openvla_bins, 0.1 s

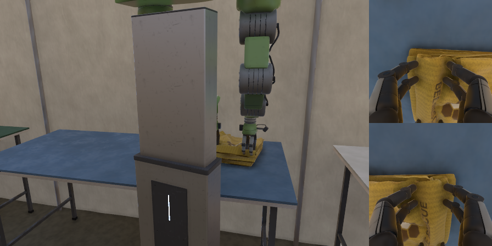R 337 142 1372, 2 97 24, -41 23 -88, 53, tips 19 -35 147, 18 34 146, -18 34 146, -18 -36 146. L 152 127 1452, 2 97 24, 41 -23 88, 55, tips 19 39 146, 18 -32 146, -18 -33 146, -18 35 146. Base. Camera 548, -2 -97 -24

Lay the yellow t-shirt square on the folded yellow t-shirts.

128 128 127 128 128 128 63 128 130 128 128 125 128 128 126 128 128 130 128 127 128 127 128 128 128 0 128 122 126 128 136 124 128 136 124 128 120 124 128 128 128
